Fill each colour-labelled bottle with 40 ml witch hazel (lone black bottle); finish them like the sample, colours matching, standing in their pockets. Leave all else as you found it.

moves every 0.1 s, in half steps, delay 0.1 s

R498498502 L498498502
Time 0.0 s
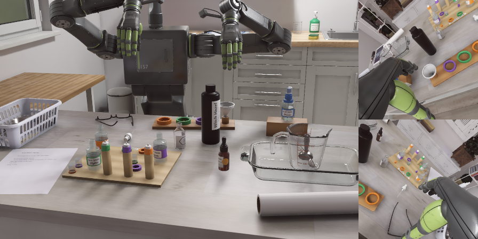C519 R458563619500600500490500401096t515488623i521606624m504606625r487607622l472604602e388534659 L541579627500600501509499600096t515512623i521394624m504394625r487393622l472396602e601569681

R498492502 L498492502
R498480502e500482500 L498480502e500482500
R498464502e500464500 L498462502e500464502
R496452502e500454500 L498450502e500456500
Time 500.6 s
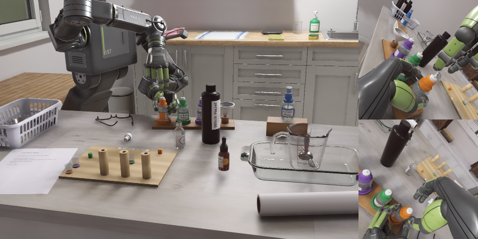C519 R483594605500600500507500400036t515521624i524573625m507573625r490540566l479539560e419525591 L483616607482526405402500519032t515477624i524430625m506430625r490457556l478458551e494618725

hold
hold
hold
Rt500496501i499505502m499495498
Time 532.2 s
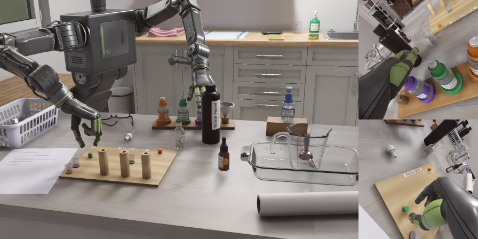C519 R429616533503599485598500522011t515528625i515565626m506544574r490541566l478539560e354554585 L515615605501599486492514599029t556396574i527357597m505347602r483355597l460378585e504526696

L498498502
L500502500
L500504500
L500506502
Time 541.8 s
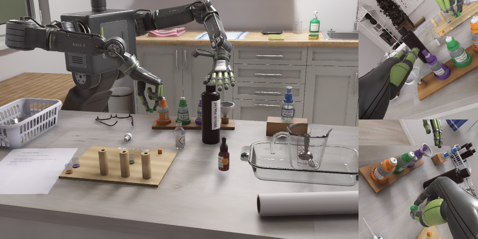C519 R475602578503599484598501522001t515535625i516559626m506544569r490541561l479540555e377542580 L532608621497595469509531595029t556396574i527357597m505347602r483355597l460378585e525540726

R576472577
R571474572
R565478567
R547482551500502500500e560476517
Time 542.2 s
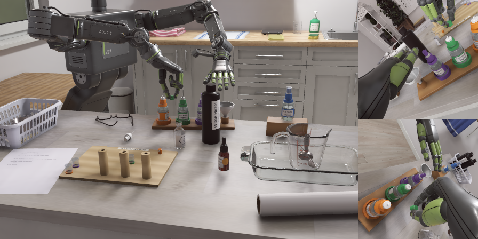C519 R492597594503599484597501522001t515535625i516559626m506544569r490541561l479540555e395535581 L532608621497595469509531595029t556396574i527357597m505347602r483355597l460378585e525540725

R528488531
R512490517
R503496506
R498498500
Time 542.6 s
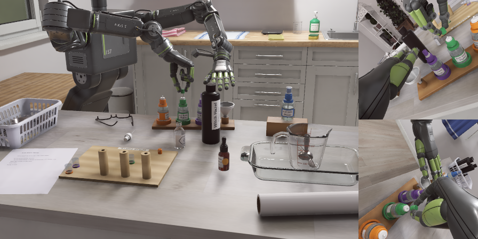C519 R500594602502599484598501521001t515535625i516559626m506544569r490541561l479540555e404531584 L532608621497595469509531595029t556396574i527357597m505347602r483355597l460378585e525540726

hold
hold
hold
hold
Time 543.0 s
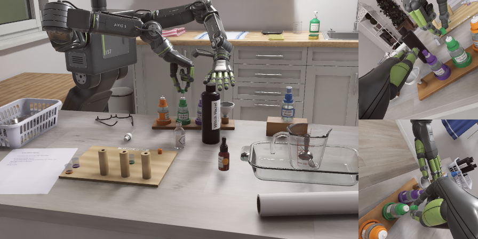C519 R500594601503599484598501521001t515535625i516559626m506544569r490541561l479540555e404531584 L532608621497595469509531595029t556396574i527357597m505347602r483355597l460378585e525540726

hold
hold
R498498500
hold
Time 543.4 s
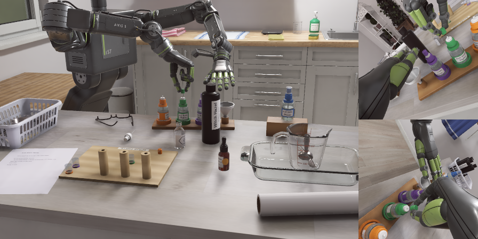C519 R500594601503599484598501521001t515535625i516559626m506544569r490541561l479540555e404531584 L532608621497595469509531595029t556396574i527357597m505347602r483355597l460378585e525540726

R498498502
hold
Rt500506499r499500499
Rt500505499i501494499
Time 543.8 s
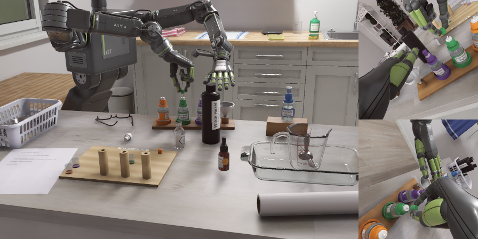C519 R500594601503599484598501521001t515535625i516559626m506544569r490541561l479540555e404531584 L532608621497595469509531595029t556396574i527357597m505347602r483355597l460378585e525540726

Ri501495499r499500500
Rm500500501r500500501l500500501
Rt501505499
Rm500500502r500500502
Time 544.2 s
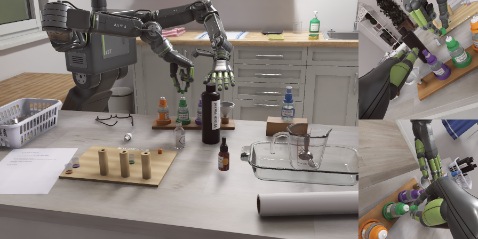C519 R500594601503599484598501521001t514535625i516558626m506544569r490541561l479540555e404531584 L532608621497595469509531595029t556396574i527357597m505347602r483355597l460378585e525540726

Ri500496499l501500501
Rt500504499
Rm500500501
Rr500499501
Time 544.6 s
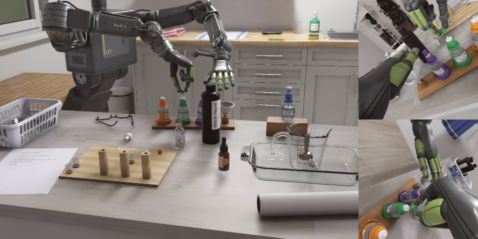C519 R500594601503599484598501521001t515535625i516559626m506544571r490541563l479540557e404531584 L532608621497595469509531595029t556396574i527357597m505347602r483355597l460378585e525540726

Rt501504499l500499501
hold
hold
hold
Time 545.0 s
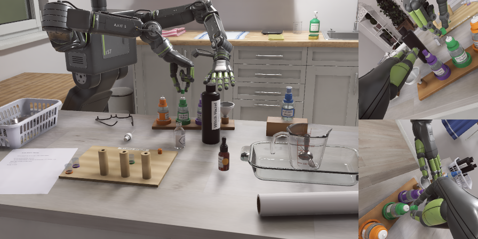C519 R500594601503599484598501521001t514535625i516559626m507544571r490540564l479539558e404531584 L532608621497595469509531595029t556396574i527357597m505347602r483355597l460378585e525540726

Rm500500501
R498498502
hold
hold
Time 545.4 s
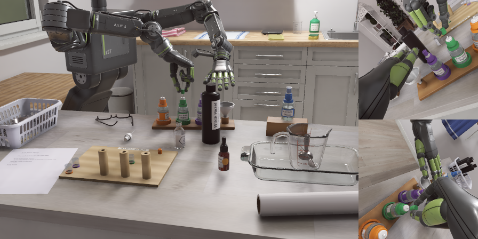C519 R500594601503599484598501521001t515535625i516559626m507544572r490540564l479539558e404531584 L532608621497595469509531595029t556396574i527357597m505347602r483355597l460378585e525540726

hold
hold
hold
hold
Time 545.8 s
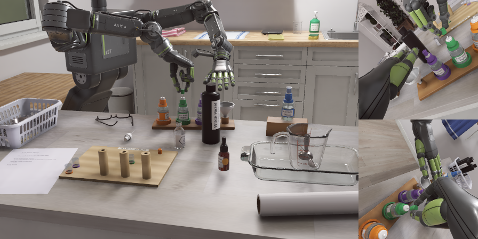C519 R500594601503599484598501521001t515535625i516559626m507544572r490540564l479539558e404531584 L532608621497595469509531595029t556396574i527357597m505347602r483355597l460378585e525540726

hold
hold
hold
hold
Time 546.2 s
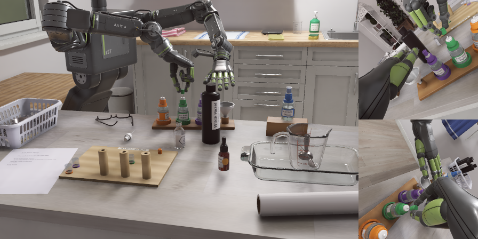C519 R500594601503599484598501521001t515535625i516559626m507544572r490540564l479539558e404531584 L532608621497595469509531595029t556396574i527357597m505347602r483355597l460378585e525540726

hold
hold
hold
hold
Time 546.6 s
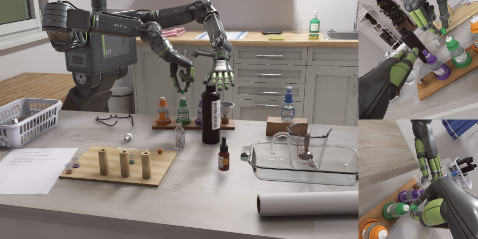C519 R500594601503599484598501521001t515535625i516559626m507544572r490540564l479539558e404531584 L532608621497595469509531595029t556396574i527357597m505347602r483355597l460378585e525540726

hold
hold
hold
hold
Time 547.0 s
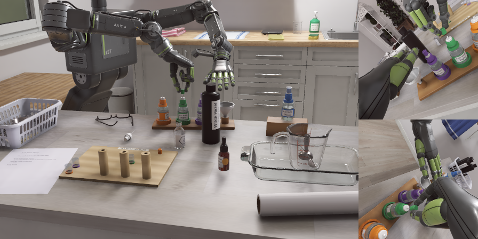C519 R500594601503599484598501521001t515535625i516559626m507544572r490540564l479539558e404531584 L532608621497595469509531595029t556396574i527357597m505347602r483355597l460378585e525540726

hold
hold
hold
hold
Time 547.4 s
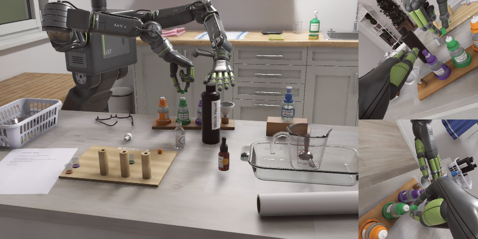C519 R500594601503599484598501521001t515535625i516559626m507544572r490540564l479539558e404531584 L532608621497595469509531595029t556396574i527357597m505347602r483355597l460378585e525540726

hold
hold
hold
hold
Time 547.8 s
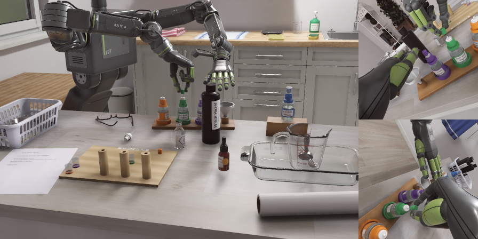C519 R500594601503599484598501521001t515535625i516559626m507544572r490540564l479539558e404531584 L532608621497595469509531595029t556396574i527357597m505347602r483355597l460378585e525540726

hold
hold
hold
hold
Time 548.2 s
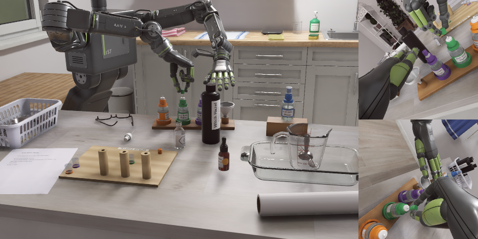C519 R500594601503599484598501521001t515535625i516559626m507544572r490540564l479539558e404531584 L532608621497595469509531595029t556396574i527357597m505347602r483355597l460378585e525540726

hold
hold
hold
hold
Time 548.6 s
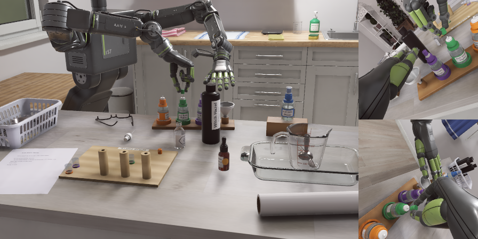C519 R500594601503599484598501521001t515535625i516559626m507544572r490540564l479539558e404531584 L532608621497595469509531595029t556396574i527357597m505347602r483355597l460378585e525540726

R499500504
R499502506502500500500
R497502508504500498500
R497502506504500498500
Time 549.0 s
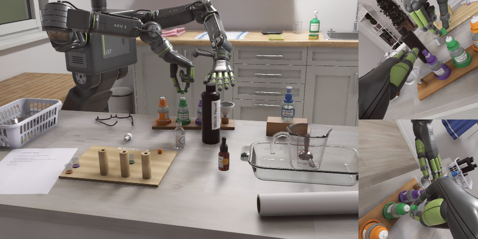C519 R500595602503599485598501521001t515535625i516559626m507544572r490540564l479539558e404532584 L532608621497595469509531595029t556396574i527357597m505347602r483355597l460378585e525540726

hold
hold
R500500502
R500502502
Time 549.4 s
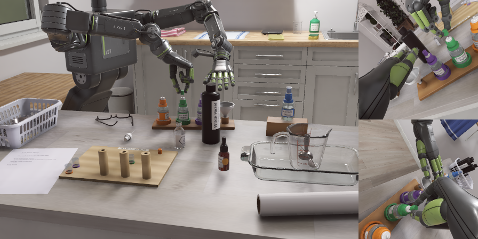C519 R500596602504599487598499521001t515535625i516559626m507544572r490540564l479539558e403532583 L532608621497595469509531595029t556396574i527357597m505347602r483355597l460378585e525540726

hold
hold
hold
hold
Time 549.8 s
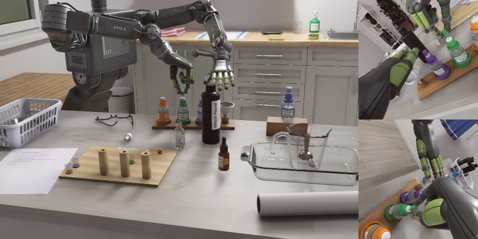C519 R500596602504599487598499521001t515535625i516559626m507544572r490540564l479539558e403533583 L532608621497595469509531595029t556396574i527357597m505347602r483355597l460378585e525540726

hold
hold
R499500504
hold
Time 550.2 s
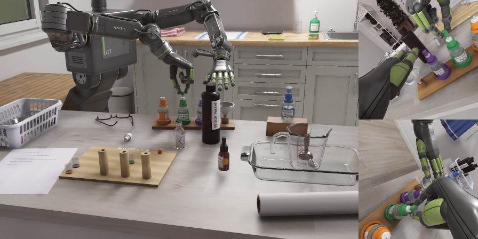C519 R500596602504599487598499521001t515535625i516559626m507544572r490540564l479539558e403533583 L532608621497595469509531595029t556396574i527357597m505347602r483355597l460378585e525540726

R499502504
hold
hold
hold
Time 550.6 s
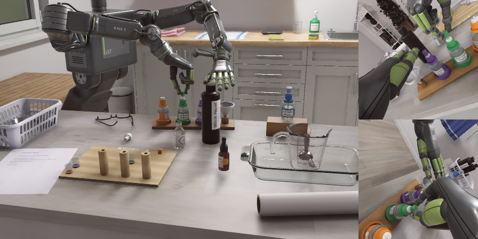C519 R500597603504599487598499521001t515535625i516559626m507544572r490540564l479539558e404533583 L532608621497595469509531595029t556396574i527357597m505347602r483355597l460378585e525540726

hold
hold
hold
hold
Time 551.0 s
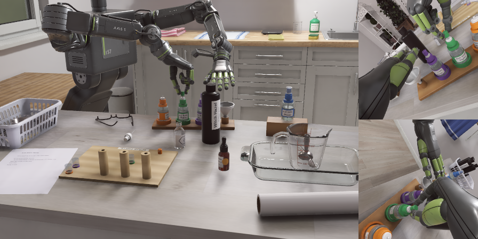C519 R500597603504599487598499521001t515535625i516559626m507544572r490540564l479539558e404533583 L532608621497595469509531595029t556396574i527357597m505347602r483355597l460378585e525540726

R498500502
hold
hold
hold
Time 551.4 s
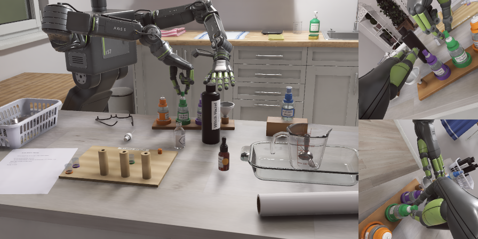C519 R500597603504599487598499521001t515535625i516559626m507544572r490540564l479539558e404533583 L532608621497595469509531595029t556396574i527357597m505347602r483355597l460378585e525540726

R498498502 L498498502
hold
hold
Rt500503499i500497499
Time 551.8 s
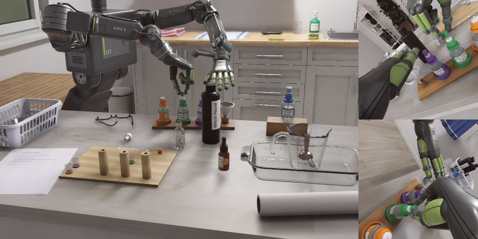C519 R500597603504599487598499521001t515535625i516559626m507544572r490540564l479539558e403533583 L532608621497595469509531595029t556396574i527357597m505347602r483355597l460378585e525540726

Rt500501500i500499500
Rt500499500i500501500
Rt500496500i499503500
Rt500495500i499505500
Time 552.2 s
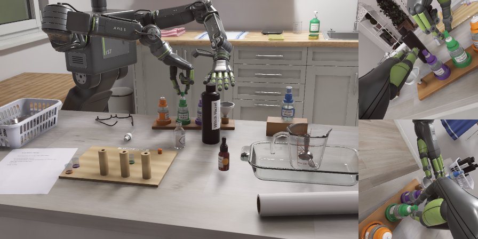C519 R500597603504599487598499521002t515534625i515560626m507544572r490540564l479539558e403533583 L532608621497595469509531595029t556396574i527357597m505347602r483355597l460378585e525540726

Rt500493499i499508499m500500501r500500501l500500501
Rt501496499i500505499
Ri500502499m500500501r500500502
Rm500499501r500500501l501500501
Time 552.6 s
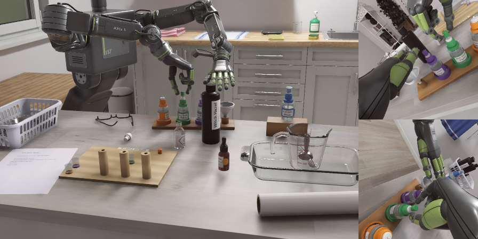C519 R500597603504599487598499521012t515528625i515566626m507544573r490540565l478539559e403533583 L532608621497595469509531595029t556396574i527357597m505347602r483355597l460378585e525540726

hold
hold
hold
hold
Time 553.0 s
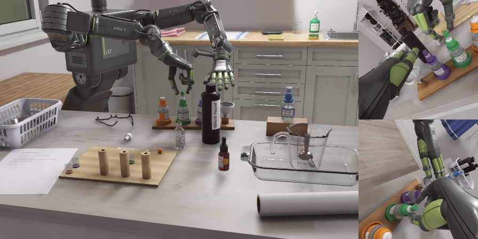C519 R500597603504599487598499521011t515528624i515566625m507543574r490540566l479539559e403533583 L532608621497595469509531595029t556396574i527357597m505347602r483355597l460378585e525540726

hold
hold
hold
hold
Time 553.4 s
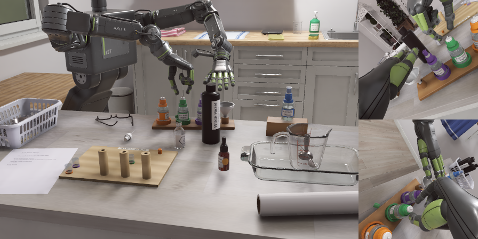C519 R500597603504599487598499521011t515528624i515566625m507543574r490540566l479539559e403533583 L532608621497595469509531595029t556396574i527357597m505347602r483355597l460378585e525540726

hold
hold
hold
hold
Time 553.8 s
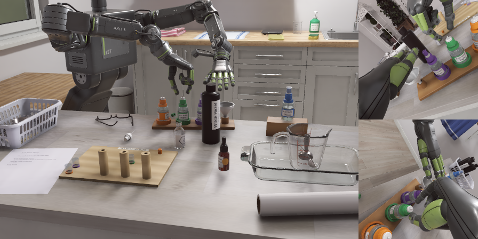C519 R500597603504599487598499521011t515528624i515566625m507543574r490540566l479539559e403533583 L532608621497595469509531595029t556396574i527357597m505347602r483355597l460378585e525540726

hold
hold
hold
hold
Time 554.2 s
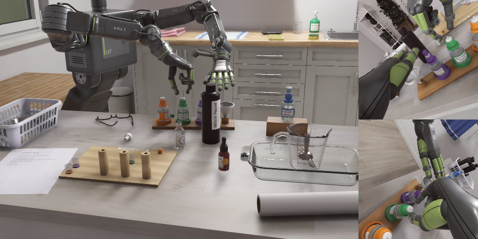C519 R500597603504599487598499521011t515528624i515566625m507543574r490540566l479539559e403533583 L532608621497595469509531595029t556396574i527357597m505347602r483355597l460378585e525540726

hold
hold
hold
hold
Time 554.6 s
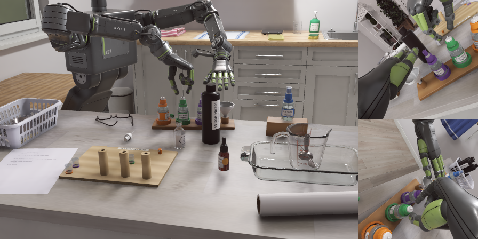C519 R500597603504599487598499521011t515528624i515566625m507543574r490540566l479539559e403533583 L532608621497595469509531595029t556396574i527357597m505347602r483355597l460378585e525540726

hold
hold
hold
hold
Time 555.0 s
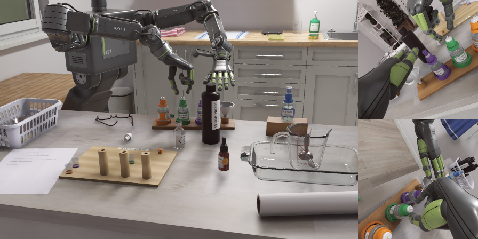C519 R500597603504599487598499521011t515528624i515566625m507543574r490540566l479539559e403533583 L532608621497595469509531595029t556396574i527357597m505347602r483355597l460378585e525540726

hold
hold
hold
hold
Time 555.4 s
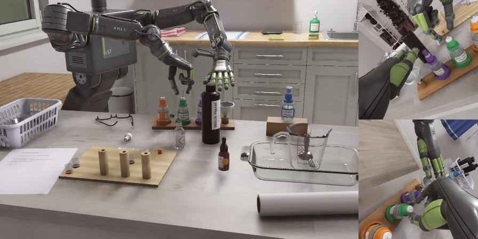C519 R500597603504599487598499521011t515528624i515566625m507543574r490540566l479539559e403533583 L532608621497595469509531595029t556396574i527357597m505347602r483355597l460378585e525540726

hold
hold
hold
hold
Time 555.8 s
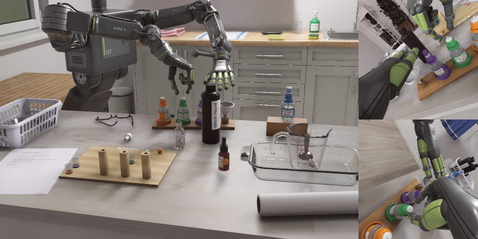C519 R500597603504599487598499521011t515528624i515566625m507543574r490540566l479539559e403533583 L532608621497595469509531595029t556396574i527357597m505347602r483355597l460378585e525540726

hold
hold
hold
hold
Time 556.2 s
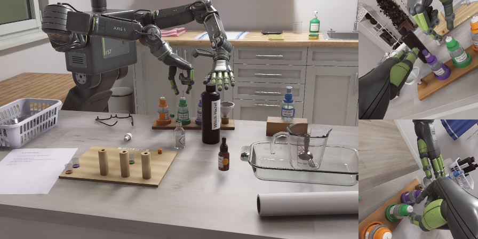C519 R500597603504599487598499521011t515528624i515566625m507543574r490540566l479539559e403533583 L532608621497595469509531595029t556396574i527357597m505347602r483355597l460378585e525540726

hold
hold
hold
hold
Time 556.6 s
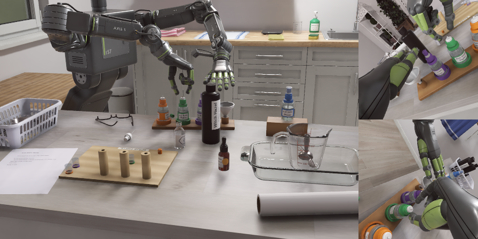C519 R500597603504599487598499521011t515528624i515566625m507543574r490540566l479539559e403533583 L532608621497595469509531595029t556396574i527357597m505347602r483355597l460378585e525540726

hold
hold
hold
hold
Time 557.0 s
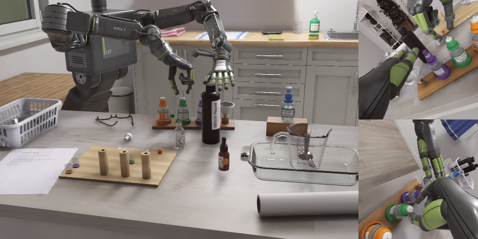C519 R500597603504599487598499521011t515528624i515566625m507543574r490540566l479539559e403533583 L532608621497595469509531595029t556396574i527357597m505347602r483355597l460378585e525540726

hold
hold
hold
hold
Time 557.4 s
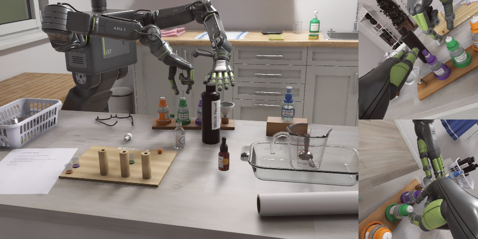C519 R500597603504599487598499521011t515528624i515566625m507543574r490540566l479539559e403533583 L532608621497595469509531595029t556396574i527357597m505347602r483355597l460378585e525540726

hold
hold
hold
hold
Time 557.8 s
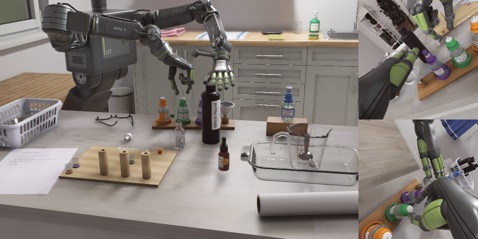C519 R500597603504599487598499521011t515528624i515566625m507543574r490540566l479539559e403533583 L532608621497595469509531595029t556396574i527357597m505347602r483355597l460378585e525540726

hold
hold
hold
hold
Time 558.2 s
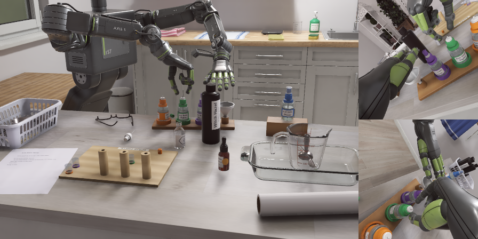C519 R500597603504599487598499521011t515528624i515566625m507543574r490540566l479539559e403533583 L532608621497595469509531595029t556396574i527357597m505347602r483355597l460378585e525540726

hold
hold
hold
hold
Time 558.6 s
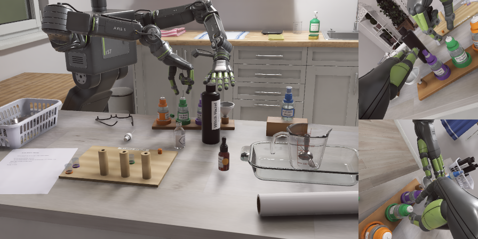C519 R500597603504599487598499521011t515528624i515566625m507543574r490540566l479539559e403533583 L532608621497595469509531595029t556396574i527357597m505347602r483355597l460378585e525540726

hold
hold
hold
hold
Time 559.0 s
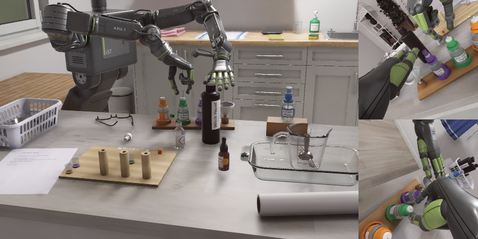C519 R500597603504599487598499521011t515528624i515566625m507543574r490540566l479539559e403533583 L532608621497595469509531595029t556396574i527357597m505347602r483355597l460378585e525540726

hold
hold
hold
hold
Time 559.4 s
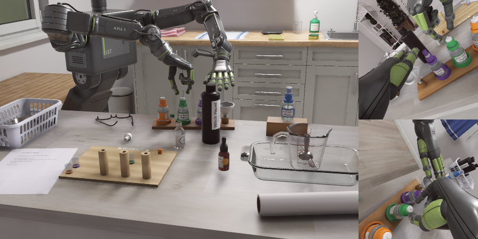C519 R500597603504599487598499521011t515528624i515566625m507543574r490540566l479539559e403533583 L532608621497595469509531595029t556396574i527357597m505347602r483355597l460378585e525540726

hold
hold
hold
hold
